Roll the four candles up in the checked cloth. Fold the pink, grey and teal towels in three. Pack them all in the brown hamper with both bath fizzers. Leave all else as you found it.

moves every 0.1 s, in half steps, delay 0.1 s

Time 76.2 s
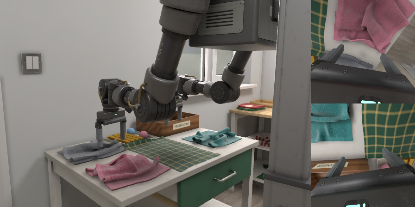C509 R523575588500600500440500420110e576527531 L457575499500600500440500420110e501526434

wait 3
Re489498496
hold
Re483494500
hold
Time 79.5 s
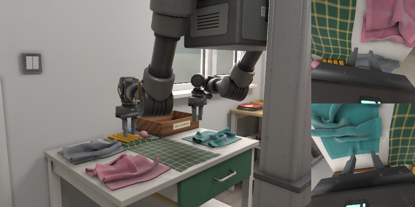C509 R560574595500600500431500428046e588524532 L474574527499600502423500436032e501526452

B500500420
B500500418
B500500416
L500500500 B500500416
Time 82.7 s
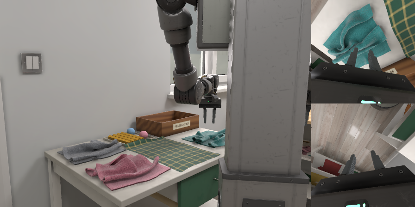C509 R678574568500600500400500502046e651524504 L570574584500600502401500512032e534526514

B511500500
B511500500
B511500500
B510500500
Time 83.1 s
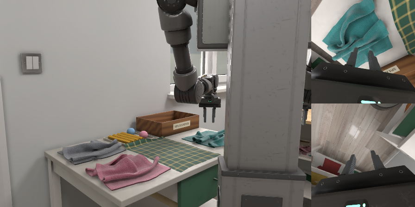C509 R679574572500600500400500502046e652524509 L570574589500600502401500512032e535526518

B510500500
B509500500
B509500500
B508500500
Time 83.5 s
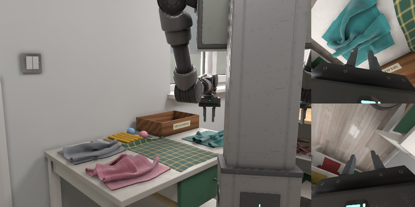C509 R680574577500600500400500502046e652524513 L571574593500600502401500512032e535526523

B508500500
B507500500
B505500500
B504500500
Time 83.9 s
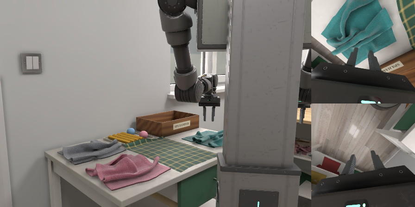C509 R680574580500600500400500502046e653524517 L571574596500600502401500512032e536526526

B503500500
B503500500
hold
hold
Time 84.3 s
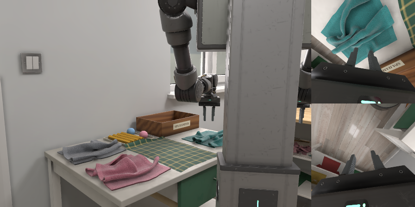C509 R680574581500600500400500502046e653524518 L572574597500600502401500512032e536526527

hold
hold
hold
hold
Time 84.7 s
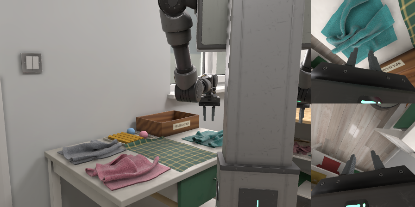C509 R680574581500600500400500502046e653524518 L572574598500600502401500512032e536526527

hold
hold
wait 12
B500500498
B500500494
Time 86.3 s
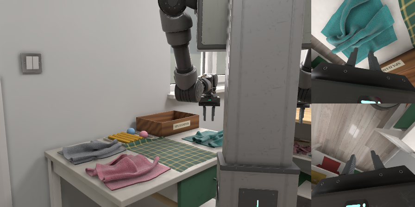C509 R680574581500600500400500502046e653524518 L572574598500600502401500512032e536526527

B500500491
B500500488
B500500487
B500500485
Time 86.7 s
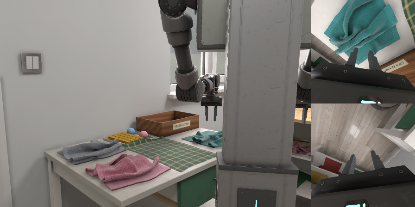C509 R683574579500600500400500504046e654524516 L575574598501600502401500515032e537526528

B500500484
B500500483
B500500483
B500500484
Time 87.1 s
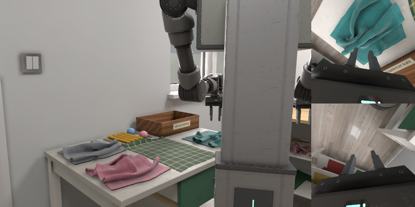C509 R689574574500600500400500509046e657524513 L582574598501600502402500520032e540526530

B500500485
B500500486
B500500488
B500500491
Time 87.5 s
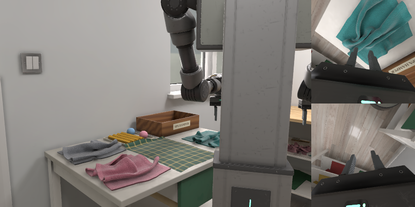C509 R693574569500600500401500513046e659524509 L587574598501600502403500524032e543526532

B500500494
hold
hold
hold
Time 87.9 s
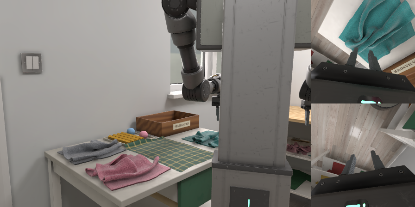C509 R695574567500600500401500515046e660524508 L589574597501600502403500525032e545526533

hold
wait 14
B500500502
B499500511
B498500527
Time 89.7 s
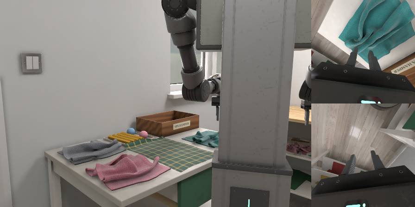C509 R695574567500600500401500515046e659524508 L589574597501600502403500525032e544526533

R497498501 B497500544
R495498502 L494500500 B497500557
B496500566
R497500501 B496500570
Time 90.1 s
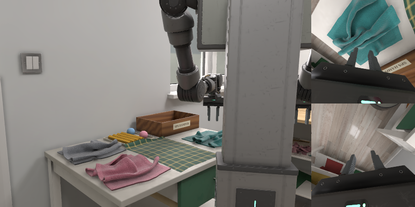C509 R682574579500600500400500503046e654524516 L574574597500600502401500514032e537526527

B496500569
B496500565
B496500555
B497500542
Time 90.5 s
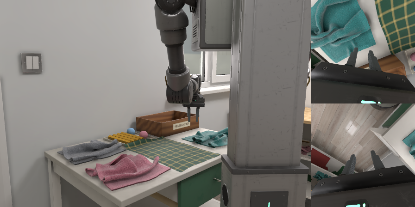C509 R656574595500600500401500483046e642524528 L547574591500600502400500494032e525526515

B499500525
R503500499 B500500511
R506500500 L506500502 B500500510
R504500500 B500500520
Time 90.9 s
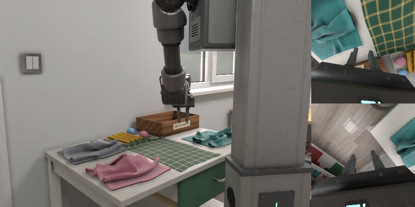C509 R644574601500600500403500475046e636524532 L535574587500600502401500485032e520526510

R498500499 L498500499 B500500535
B500500548
R494498500 B500500558
L496500499 B500500567
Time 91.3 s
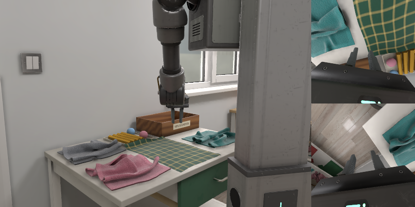C509 R632574606500600500406500466046e629524537 L525574583499600502403500476032e516526504

R499500502 B500500573
R500500500 B500500576
B500500576
B500500574
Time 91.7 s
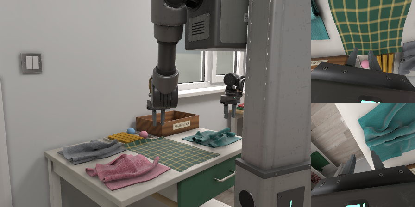C509 R600574614500600500415500447046e612524546 L500574568499600502410500456032e508526490

B500500570
B500500564
B500500554
B500500542
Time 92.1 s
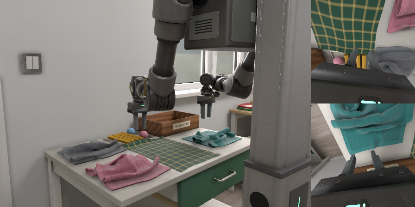C509 R568574615500600500428500431046e594524551 L479574550499600502421500439032e504526475

B499500530
R504500501 L501500503 B499500516
L503498503
hold
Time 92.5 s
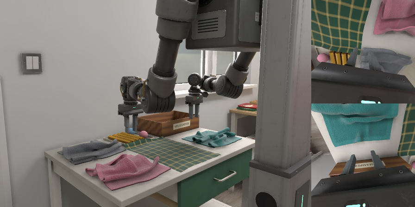C509 R553574613500600500435500424046e585524552 L472574540499600502427500431032e503526467

R502500501
hold
hold
hold
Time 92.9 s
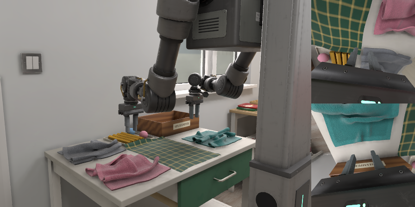C509 R554574613500600500435500424046e585524552 L472574540499600502427500432032e503526468

hold
hold
hold
Le504498506
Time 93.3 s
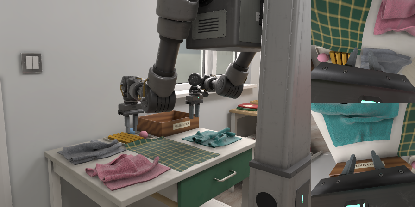C509 R554574613500600500435500424046e585524552 L472574540499600502427500432032e503526468

hold
Le502496512
L500500500500500500496
R502500501503500503500 L501502513503500503500
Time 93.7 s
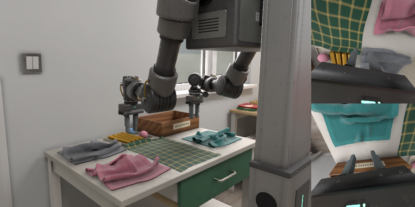C509 R554574613500600500435500424046e585524552 L472574540498600502427500432032e504525469

R504500500508502507500 L503504529506498507500
R507500499514504514500 L504508553511496511500
R510500497520506521500 L506510571516496515500e461480521
R512498498523506524500 L509512584519496518500
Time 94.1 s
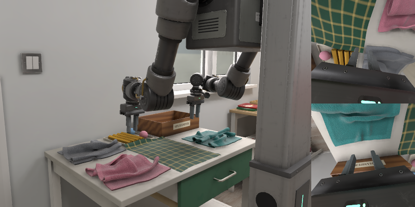C509 R555574613495600506434501425046e588526549 L473575546494600506428500430028e501524471

R512498498524506525500 L508514587519496518500
R512498498524506525500 L509514585519496518500
R513498499523504524500 L508512587520494519500
R513496499522504526500 L510512588520494519500
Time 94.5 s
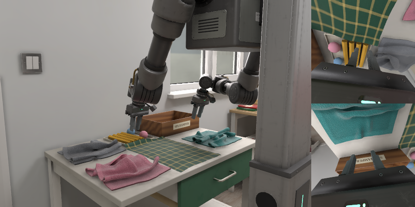C509 R557573613479595523430502428046e601531541 L474578563481597517430499428028e493518478

R510496497524504527500 L511512586520496519500
R508496497521504523500 L507510574517496516500
R508496497517504518500 L505506558514498512500
R504498500511504511500e543496485 L502502533508498507500
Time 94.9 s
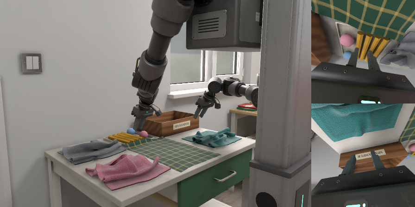C509 R559573612464585537428500430046e624533535 L476581580468590528433500425028e495509490

R503500499 L501500513
L499500502502500501500
L500500500
L500500500
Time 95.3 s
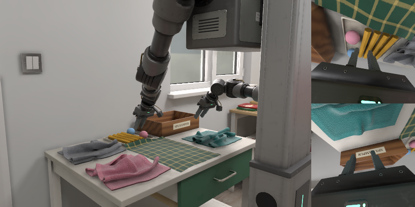C509 R560572612461582542427500432046e630533532 L476581585465588531434500425028e497506495

hold
hold
hold
Le492504499
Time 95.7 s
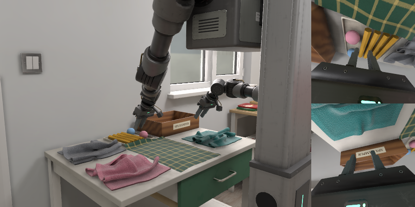C509 R560572612461582542427500432046e630533532 L476581585465588531434500425028e497506494

hold
L498498499e493510497
Le495512496
hold
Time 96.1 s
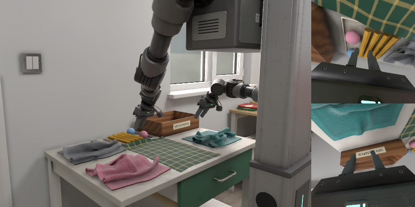C509 R560572612461582542427500432046e630534532 L476581585465588531434500425028e496507494

R500498500e491514505 Le495514496
Re490516504
Re488520504 Le494522493
Re488516504 Le493518495
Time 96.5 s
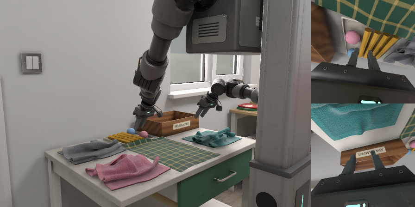C509 R560572612461582542427500432046e628537533 L476581585465588531434500425028e495510493

Re487516506 Le493518497
Re487518506 Le495518496
Re484518507 Le495520496
Re480520507 Le495522496
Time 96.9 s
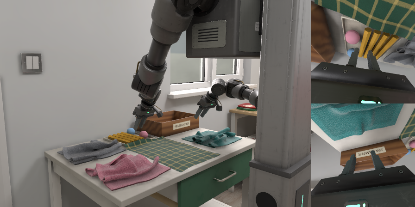C509 R560572612461582542427500432046e626540534 L476581585465588531434500425028e494514492

Re477520508 Le495522496
Re478518511 Le495522496
Re475520514 Le495522496
R500500500e474520517 Le494522498
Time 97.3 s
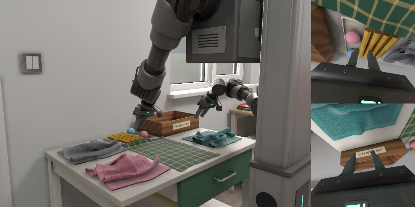C509 R560572612461582542427500432046e622544535 L476581585465588531434500425028e493518491

Re475518520 Le496520499
Re480514522 Le498520499
Re495512533 Le498520499
R499500502e538502556 Le496520499
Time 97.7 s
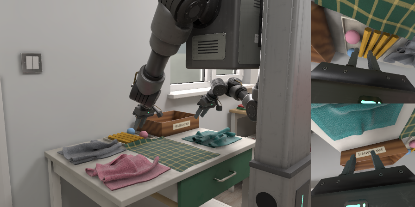C509 R560572612461582542427500432046e618548538 L476581585465588531434500425028e492523490

Re570492573 Le498518499
Re573486575 Le498518499
R501502498e559484567 Le498518499
Re547484560 Le498516499
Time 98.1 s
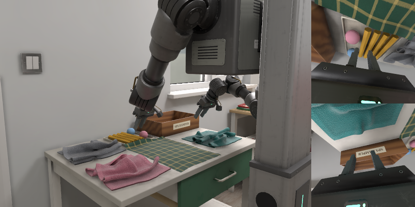C509 R560572612461582542427500432046e628548551 L476581585465588531434500425028e491527490

Re539484552 Le498516499
Re531484547
Re525486540
Re520486536
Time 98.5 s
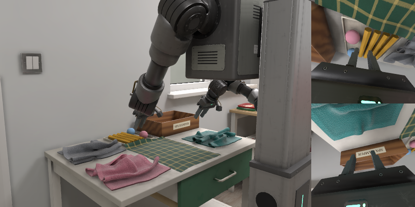C509 R560572612461582542427500432046e636545562 L476581585465588531434500425028e491530490

R501500498e516488530
R501500498e511490526
Re509492521
hold
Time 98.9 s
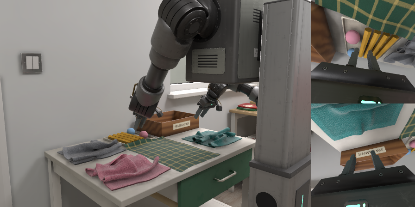C509 R560572612461582542427500432046e640542568 L476581585465588531434500425028e491533490

Re504494510
hold
hold
hold
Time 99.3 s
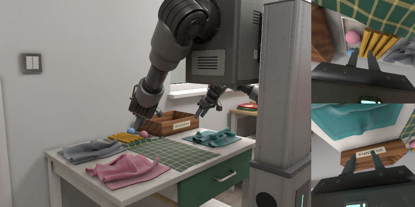C509 R560572612461582542427500432046e641541571 L476581585465588531434500425028e491534490

L493506506500500500497
L484510513500498500500
L475518520
L471524525500498500500
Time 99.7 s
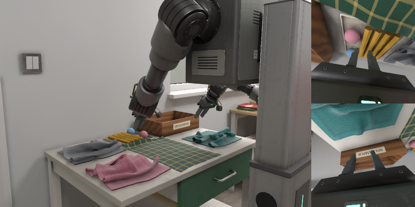C509 R560572612461582542427500432046e641541570 L474582586464588531435500424025e491532491

L471530525
L474530522500498500500
L481528516
L487522510
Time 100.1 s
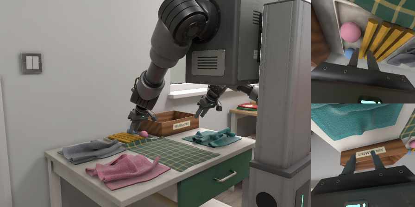C509 R560572612461582542427500432046e641541570 L468589591464588530436500423025e492526498

L493512506
hold
hold
hold
hold
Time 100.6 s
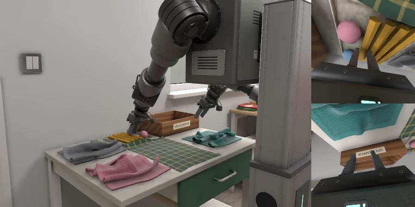C509 R560572612461582542427500432046e641541570 L467591592464588530435500424025e493523501

L500504500
L498508499
L497510501
L497512501
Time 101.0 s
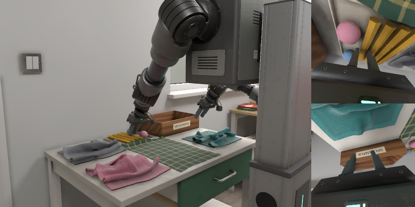C509 R560572612461582542427500432046e641541570 L467592592464588530435500424024e493523501

L497514501
L497510501
L497510501
L497510501
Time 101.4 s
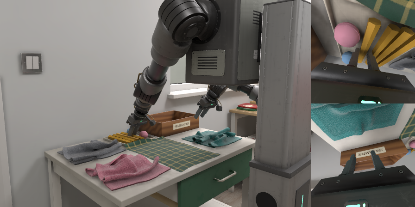C509 R560572612461582542427500432046e641541570 L466594593464588530436500424025e494522502

L499510502
L500508500
L500504500
L498502499
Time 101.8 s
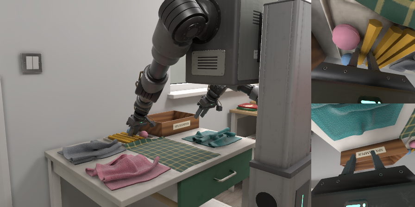C509 R560572612461582542427500432046e641541570 L466596593464588530436500424025e496520504

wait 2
L500500500500500500496
hold
L500500500500500500496
hold
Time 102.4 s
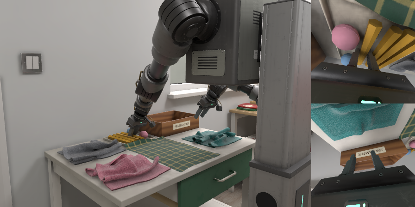C509 R560572612461582542427500432046e641541570 L466596593464588530435500424024e496519505

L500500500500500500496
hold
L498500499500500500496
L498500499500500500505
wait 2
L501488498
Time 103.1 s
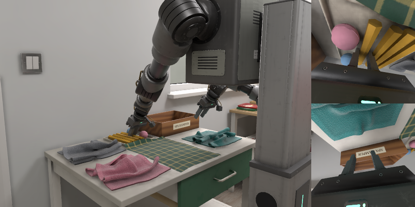C509 R560572612461582542427500432046e641541570 L466596593464588530435500424022e496519505

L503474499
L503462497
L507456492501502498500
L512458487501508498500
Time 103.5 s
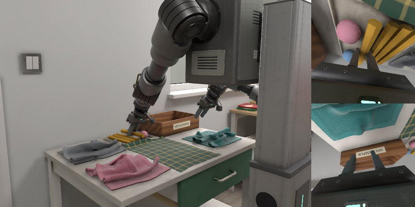C509 R560572612461582542427500432046e641541570 L466591593464588530435500424022e493522502

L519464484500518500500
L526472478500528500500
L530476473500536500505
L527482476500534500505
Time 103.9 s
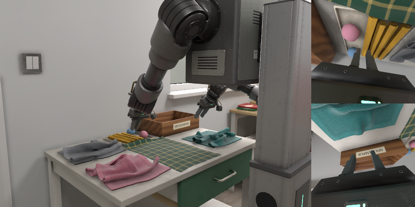C509 R560572612461582542427500432046e641541570 L471584589469588535425500434018e489530493

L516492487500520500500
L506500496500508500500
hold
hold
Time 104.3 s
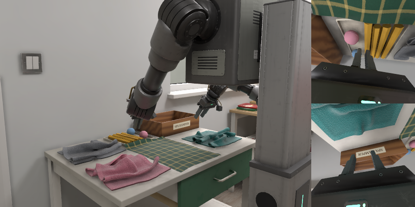C509 R560572612461582542427500432046e641541570 L474582586474588539417500444013e488534488

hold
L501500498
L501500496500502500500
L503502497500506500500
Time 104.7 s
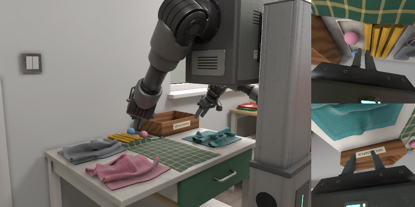C509 R560572612461582542427500432046e641541570 L474582586474588539417500444013e488534488

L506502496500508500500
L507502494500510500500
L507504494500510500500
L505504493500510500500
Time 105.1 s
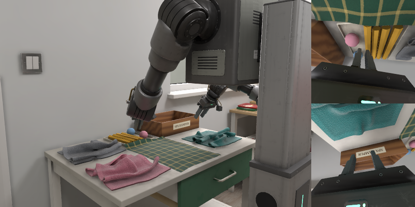C509 R560572612461582542427500432046e641541570 L475583585476588541414500450013e488536487

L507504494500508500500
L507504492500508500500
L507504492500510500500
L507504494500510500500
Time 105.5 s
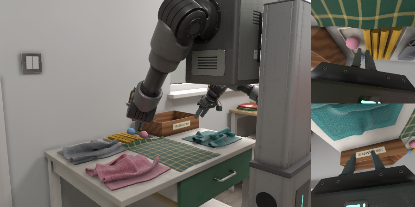C509 R560572612461582542427500432046e641541570 L476584584479588542411500455013e488537485

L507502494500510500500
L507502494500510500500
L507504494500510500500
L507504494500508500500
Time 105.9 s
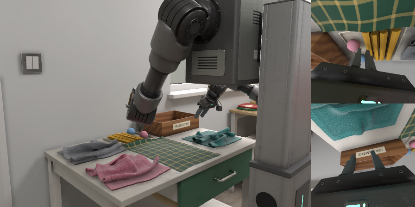C509 R560572612461582542427500432046e641541570 L478584583482588544408500462013e488538483

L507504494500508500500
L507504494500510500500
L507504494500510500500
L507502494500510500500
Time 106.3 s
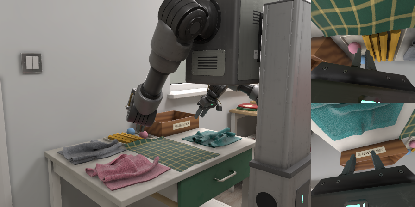C509 R560572612461582542427500432046e641541570 L479585582485588545405500468013e489539482

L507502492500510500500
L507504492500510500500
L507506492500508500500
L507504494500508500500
